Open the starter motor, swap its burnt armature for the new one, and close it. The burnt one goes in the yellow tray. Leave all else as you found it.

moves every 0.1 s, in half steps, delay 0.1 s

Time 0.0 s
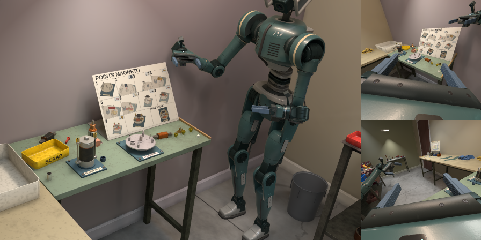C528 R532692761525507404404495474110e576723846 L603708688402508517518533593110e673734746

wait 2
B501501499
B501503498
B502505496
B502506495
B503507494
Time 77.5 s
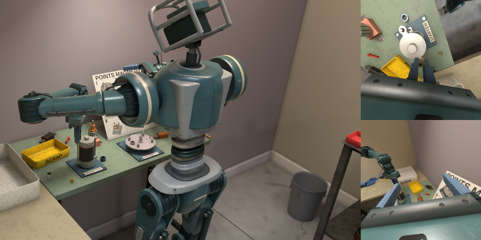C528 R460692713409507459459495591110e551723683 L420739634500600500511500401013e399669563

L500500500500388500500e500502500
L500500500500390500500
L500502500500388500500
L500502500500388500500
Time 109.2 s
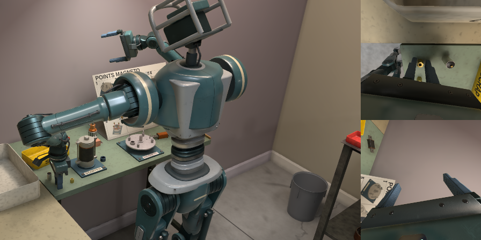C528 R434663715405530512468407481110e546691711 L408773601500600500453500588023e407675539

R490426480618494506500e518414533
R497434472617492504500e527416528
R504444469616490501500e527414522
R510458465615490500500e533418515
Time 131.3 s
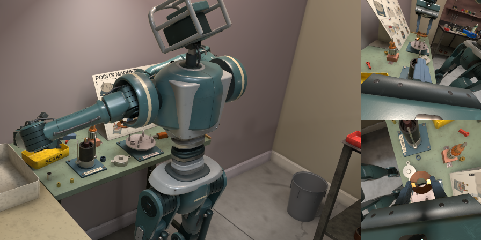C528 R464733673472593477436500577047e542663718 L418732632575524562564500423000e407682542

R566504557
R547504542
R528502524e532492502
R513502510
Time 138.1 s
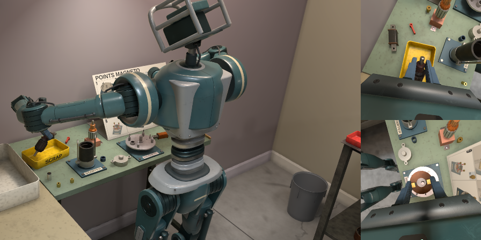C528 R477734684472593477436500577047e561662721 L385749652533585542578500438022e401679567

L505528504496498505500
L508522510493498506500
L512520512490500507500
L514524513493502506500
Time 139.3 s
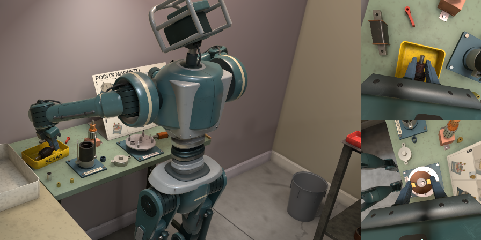C528 R478734684472593477436500577047e561662721 L390766659519595525578500438023e403683581

hold
L501504498
hold
L503508499503500497510
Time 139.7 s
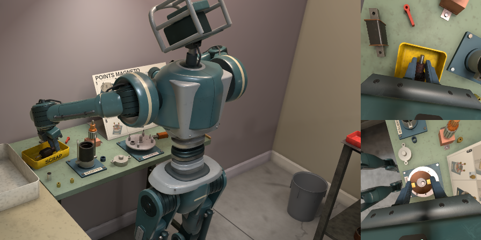C528 R478734684472593477436500577047e561662721 L390767659518596523578500438022e403684582

hold
hold
hold
hold
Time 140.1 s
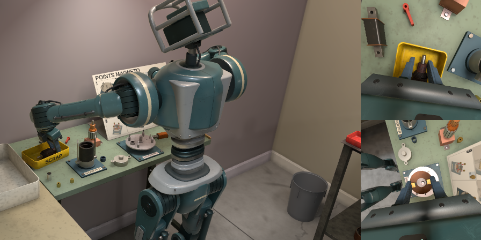C528 R477734684472593477436500577047e561662721 L390768659519595524578500438032e404684582

hold
hold
L500488500
L500474500
L501454503500498500500
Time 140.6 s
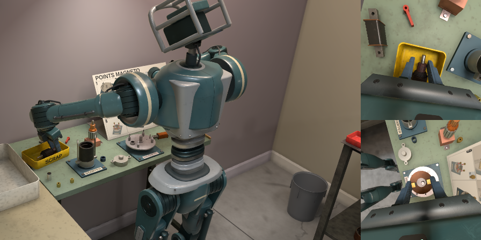C528 R477734684472593477436500577047e561662721 L391767659519595524578500438032e403684582

L506438505500494500500
L520444514500484500500
L531456523500474500500
L539468529501468498500
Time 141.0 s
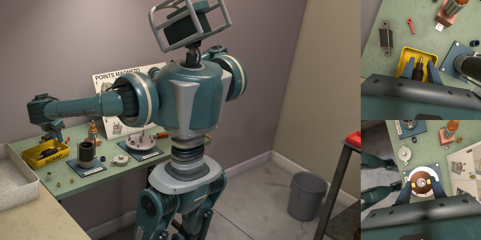C528 R477734684472593477436500577047e561662721 L394755661517595526583500445032e401679578

L540472532503466499500
L541474530502466501500
L543474531500464500500
L543474531501462498500
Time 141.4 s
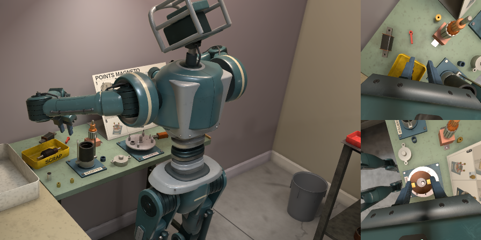C528 R477734684472593477436500577047e561662721 L402749668509595531595501468032e401676579

L543474531503464499500e500484524
L541476530503464499500e502488525
L540474532501464498500
L541476530501464498500
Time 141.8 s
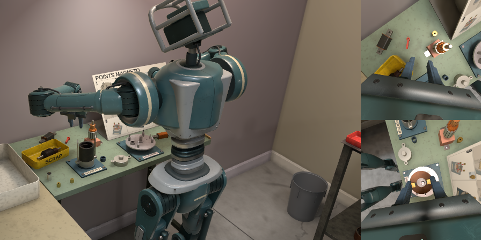C528 R477734684472593477436500577047e561662721 L411743675501594534600501495032e401673583

L541474530502464501500
L541472530502464501500
L540474527501464498500
L538478527501466498500
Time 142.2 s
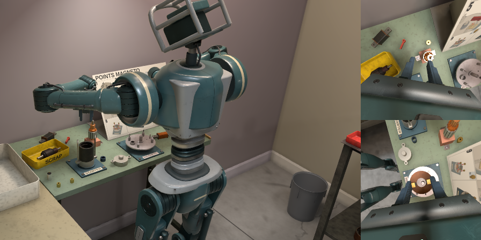C528 R478734684472593477436500577047e561662721 L420738681492594534598501521032e402673591

L534484522502472501500
L522496515500482500500
L510508507500490500500
L503510503
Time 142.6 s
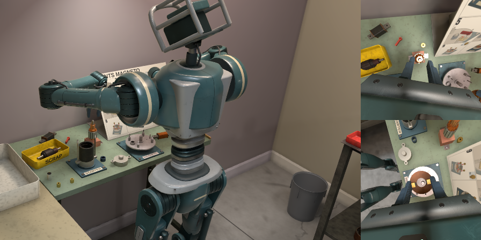C528 R478734684472593477436500577047e561662721 L426735685487594532592500538032e405673599

L502506501
hold
hold
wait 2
L498510499500500500490
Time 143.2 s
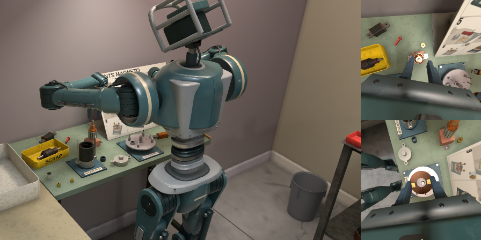C528 R477734684472593477436500577047e561662721 L427736686486594532592500539032e405674600

L496520498
L496528498500498500500
L497528501
L499526502
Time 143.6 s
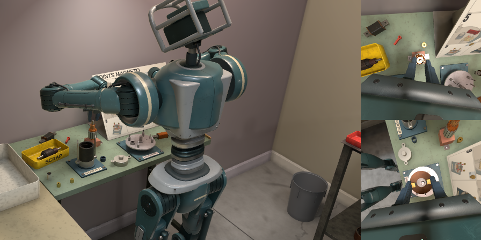C528 R477734684472593477436500577047e561662721 L426741685486594532592500540022e406676599

L500520500
L500510500
hold
hold
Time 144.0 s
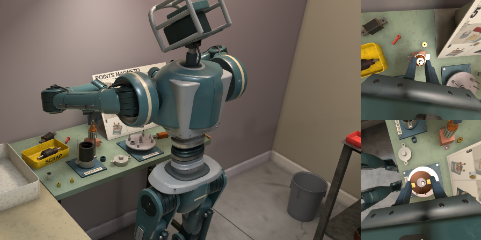C528 R477734684472593477436500577047e561662721 L426744685486594532592500540022e407678600

L500500500500500500478
hold
hold
hold
hold
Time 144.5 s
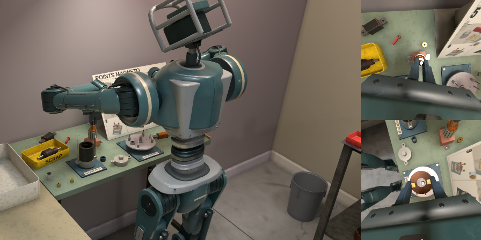C528 R477734684472593477436500577047e561662721 L426744686486594532592500540010e407678600

hold
L501488498
L501476498
L499454497
L501440489e487466490
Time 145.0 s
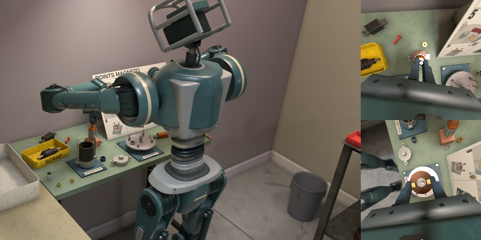C528 R477734684472593477436500577047e561662721 L426742685486594532592500540010e406677600

L502436463500496500500
L504442440500492500500
L502446424502490501500
L505446414502490501500
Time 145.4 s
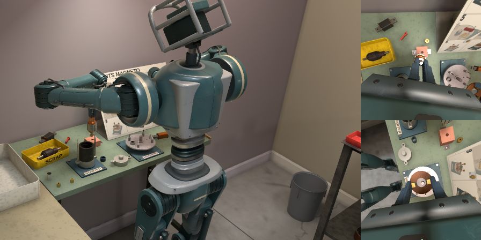C528 R477734684472593477436500577047e561662721 L426730676485594531590500543010e403670594

L504444411500488500500
L504446411500488500500
L504446411500490500500
L505450414500490500500
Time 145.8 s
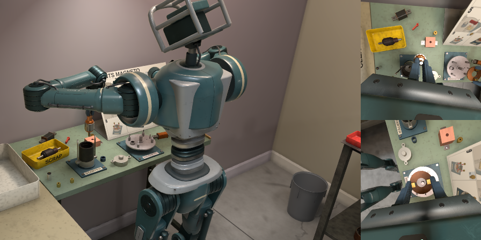C528 R477734684472593477436500577047e561662721 L427718657482594530586500551010e399666578

L504470425500490500500
L502496439502492501500e504492444
L501528459500494500500e504506462
L501548478e503518479
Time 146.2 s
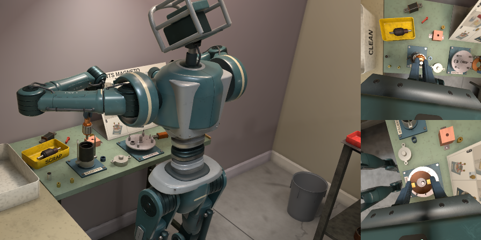C528 R477734684472593477436500577047e561662721 L427715642480594529583500556010e398662564

L502546490e502514492
L502528496
L501510498
hold
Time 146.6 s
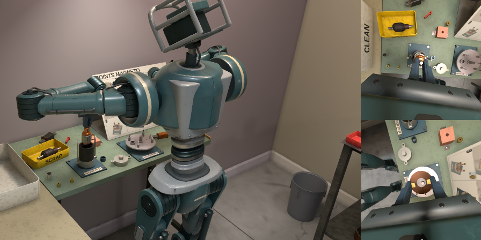C528 R477734684472593477436500577047e561662721 L428724640480594528582500557010e399665561

L500496500
hold
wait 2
L500506500
L501516503
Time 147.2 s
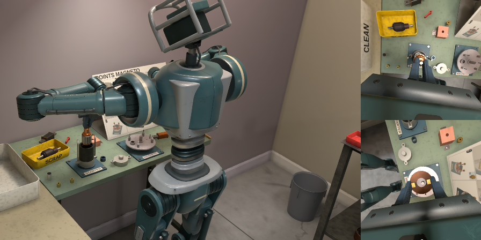C528 R477734684472593477436500577047e561662721 L427724640480594528582500557010e399666561

L501524503
L499528502
L500528500
L503524499
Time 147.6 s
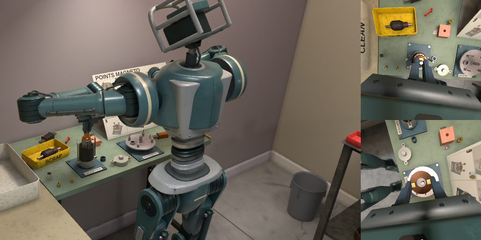C528 R477734684472593477436500577047e561662721 L427730641480594528582500557010e399668562

L502520501
L500520500
L500518500
L501514498
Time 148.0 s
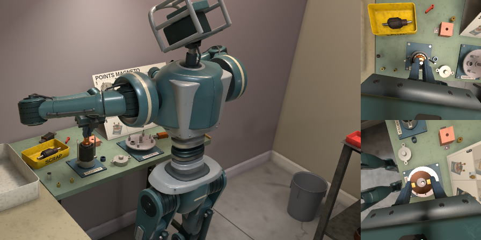C528 R477734684472593477436500577047e561662721 L427736641480594528582500557010e399671562

L500506500
hold
hold
L501504498
L501512498
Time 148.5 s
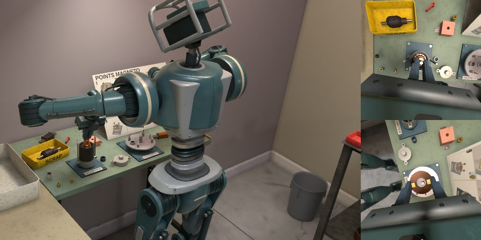C528 R477734684472593477436500577047e561662721 L427738641480594528582500557010e400672563

L500516500
L502514501
hold
hold
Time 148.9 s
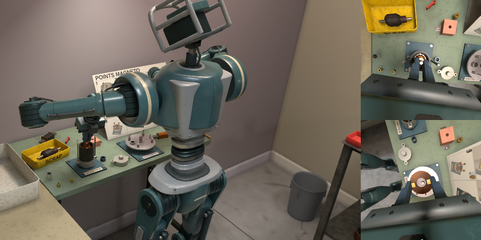C528 R477734684472593477436500577047e561662721 L427741641480594528582500557010e400673563

hold
L500504500500500500512
hold
hold
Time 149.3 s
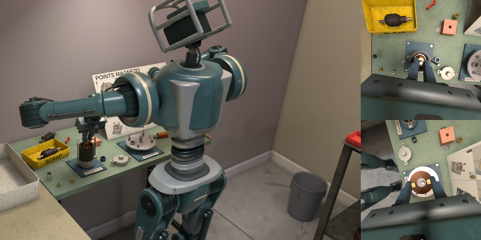C528 R478734684472593477436500577047e561662721 L427741641480594528582501557018e400674563

hold
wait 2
R491498491 L500490500
R480498482 L501476498
R462498467 L498454495498500499500
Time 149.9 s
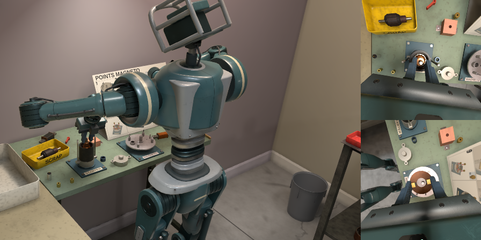C528 R477734683472593477436500577047e560662721 L427741641480594528582501557022e400674563

R443496452 L494440489497498497500e497466488
R431494439500502500500 L489452477495492496500e498468477
R423492433 L482476463494488493500e502476461
R421492433 L473510448492484490500
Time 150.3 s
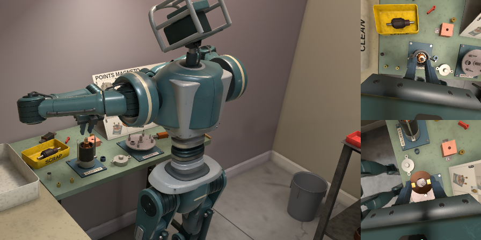C528 R465733674472593477437500577047e546663719 L426730638481595526581500559022e399668560

R422492431e404500460 L469538437490482489500
R422494431500502500500e409498454 L468558432488480488500
R421494433 L464564430486478487500
R421494433 L465568429486478487500
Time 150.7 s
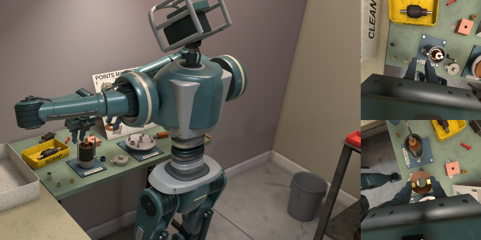C528 R448732659473594478437500578047e525663710 L420737626486598517572498569022e402666548

R425494434 L467568429489480486500
R433494440 L467566429489480486500
R446498451 L468564432488478488500
R465506471 L473564444489482490500
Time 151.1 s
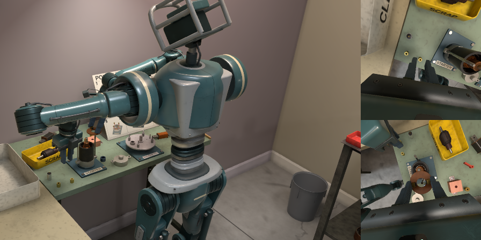C528 R432731645473594478438500578047e509665698 L412752610495600506560498580022e405666539

R484512488 L480560458493488492500
R495510497500502500500 L490546478497494497500
L496528494
L500514500
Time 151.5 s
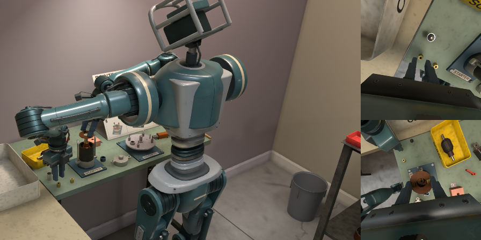C528 R427733640472594478438500578047e504666692 L408764601500600500552500585022e406668538

L500504500
hold
hold
R500510500500498500500
R500522500499496502500
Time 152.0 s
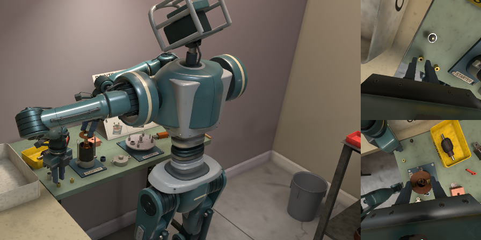C528 R427733640472594478438500579047e504666692 L408766600500600500552500585022e406669538

R501532498
R500534500
R500532500
R500524500
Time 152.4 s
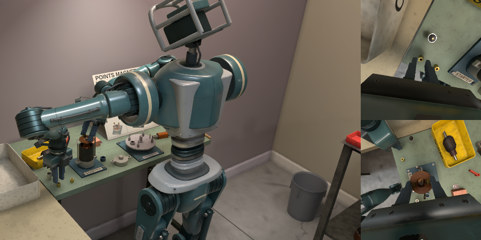C528 R427739640472593477437500578047e504670692 L408766600500600500552500585022e406669538

R500520500
R503518499
R500516500
R500514500
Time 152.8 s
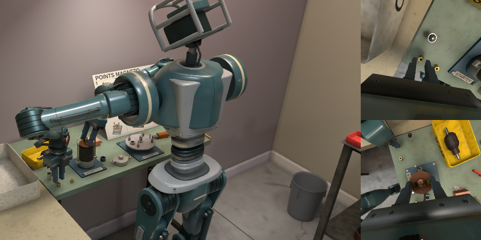C528 R427744640472593477437500578047e504673691 L408766600500600500552500585022e406669538

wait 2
R500504500
R500500500
R500498500
L500500500
